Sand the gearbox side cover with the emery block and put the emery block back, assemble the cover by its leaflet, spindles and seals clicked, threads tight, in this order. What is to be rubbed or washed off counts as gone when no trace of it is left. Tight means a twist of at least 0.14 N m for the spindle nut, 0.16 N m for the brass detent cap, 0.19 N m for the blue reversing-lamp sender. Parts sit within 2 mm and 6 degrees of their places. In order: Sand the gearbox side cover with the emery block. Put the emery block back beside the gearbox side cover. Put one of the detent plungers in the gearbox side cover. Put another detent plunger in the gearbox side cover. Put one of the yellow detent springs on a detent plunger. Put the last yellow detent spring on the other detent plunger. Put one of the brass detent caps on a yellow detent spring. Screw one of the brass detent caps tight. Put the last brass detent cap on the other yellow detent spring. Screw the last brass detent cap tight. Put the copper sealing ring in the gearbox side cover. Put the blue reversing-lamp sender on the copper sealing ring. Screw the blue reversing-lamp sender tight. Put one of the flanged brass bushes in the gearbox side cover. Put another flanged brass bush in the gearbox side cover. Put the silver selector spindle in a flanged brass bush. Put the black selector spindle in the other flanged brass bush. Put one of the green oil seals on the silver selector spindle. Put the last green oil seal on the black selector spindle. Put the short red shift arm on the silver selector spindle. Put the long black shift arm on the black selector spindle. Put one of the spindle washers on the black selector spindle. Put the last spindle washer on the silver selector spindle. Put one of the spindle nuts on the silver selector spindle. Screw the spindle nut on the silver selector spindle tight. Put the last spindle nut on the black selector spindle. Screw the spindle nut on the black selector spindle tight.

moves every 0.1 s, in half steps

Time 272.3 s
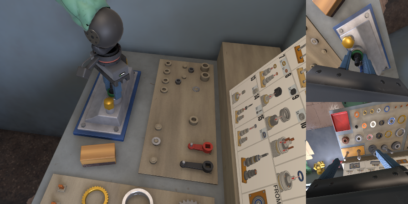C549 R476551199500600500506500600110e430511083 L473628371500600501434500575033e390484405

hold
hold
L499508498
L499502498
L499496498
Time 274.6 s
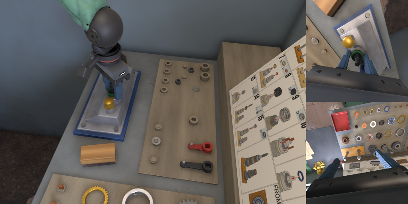C549 R477551199500600500506500600110e429511083 L473627371500600500434500575039e388484405

L499444498
L497416497
L502408493501502502500
L532440479501514502500e522496489
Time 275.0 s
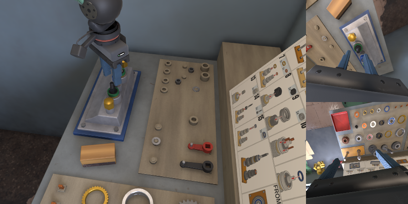C549 R476550199500600500506500600110e429511082 L475611370500600500435500576039e380477404

L566482463500526500500e571518482
L583516456500530500500e600532476
L588532452500532500500e609538471
L585536452500532500500e608540467
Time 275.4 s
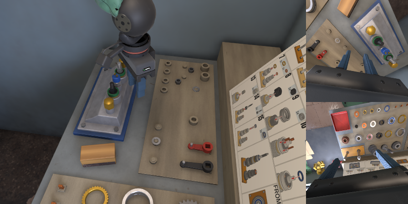C549 R477551199500600500506500600110e430511083 L493615361499600500454499589039e397481399

L579534452499532498500e604542462
L581532450500532497500
L581534450500532497500
L584536451499532498500
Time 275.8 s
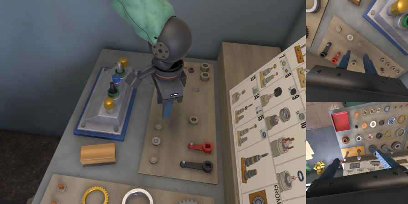C549 R477551199500600500506500600110e429511083 L511623351499600500476500597039e416488391

L584536453499532498500
L586538454500532497500
L582536455500532497500
L579532454499530498500
